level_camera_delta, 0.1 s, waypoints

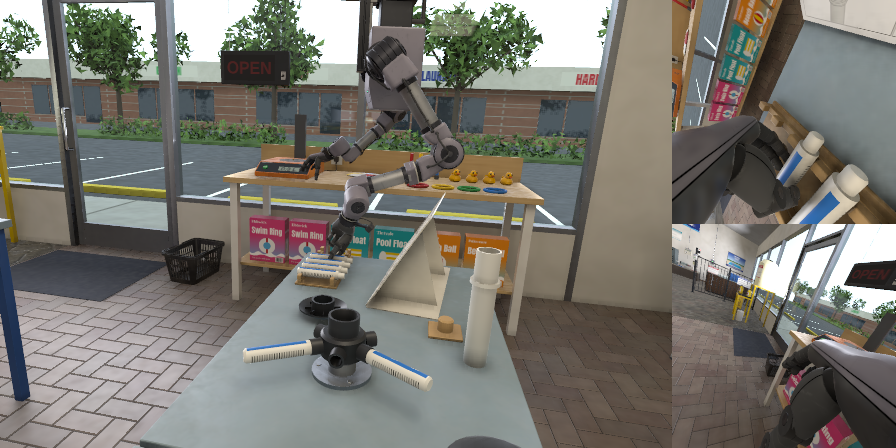R -123 284 2134, -38 93 0, -64 -27 72, 96, tips 15 -12 123, 26 105 124, 5 106 125, -16 106 122, -40 102 103. L 6 458 1357, -52 83 -20, -19 -34 -92, 29, tips 15 -25 124, 22 -69 125, 5 -68 125, -11 -40 66, -27 -38 60. Base. Camera 497, 1 25 97, 100 -4 0

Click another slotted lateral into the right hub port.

R500500500 L498503499500499500493t500497500i500504500m500505500r500500500l500500500 B500500500
